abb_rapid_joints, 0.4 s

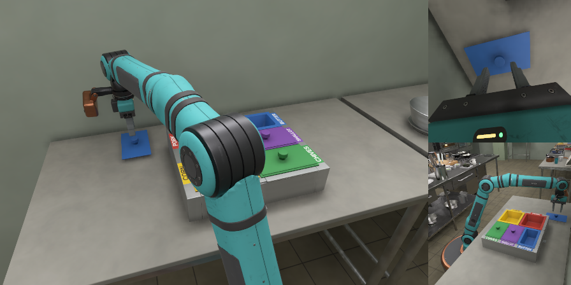R joints -16 19 76 0 85 -73, 823 211 74, 0 -1 -100, -100 3 0, 46. Camera -59 189 585, 79 -25 -57, -31 -95 -1
MoveAbsJ [-15.6,19.1,76.0,-0.3,84.8,-72.7], vmax, fine, tool0;
g_MoveTo 46.2;

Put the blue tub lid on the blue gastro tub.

MoveAbsJ [-15.6,19.1,77.0,-0.2,83.7,-72.7], vmax, fine, tool0;
